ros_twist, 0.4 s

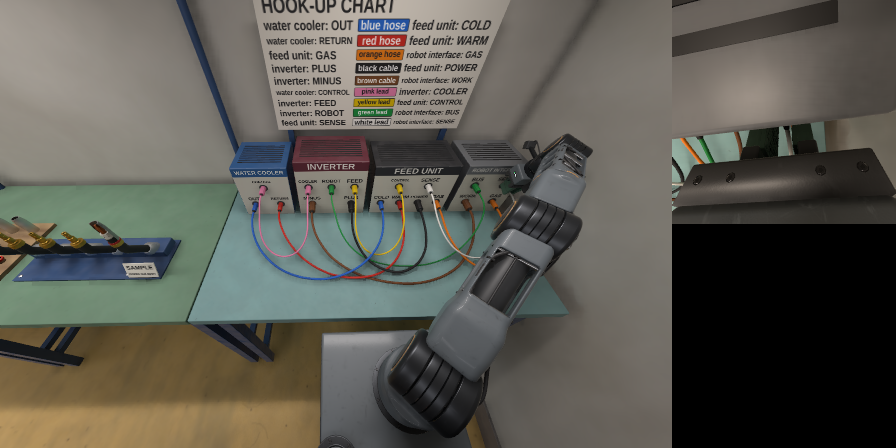R 570 -427 140, 38 0 -93, 0 -100 -1, 16. Base. Camera 13 165 628, 65 -2 -76, -3 -100 0

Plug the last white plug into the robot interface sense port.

twist: {linear: {x: -0.034, y: 0.003, z: -0.003}, angular: {x: 0.01, y: -0.01, z: 0.01}}
gripper: {position: 0.031}
cmd_vel: {linear: {x: 0.001, y: 0.000}, angular: {z: 0.004}}
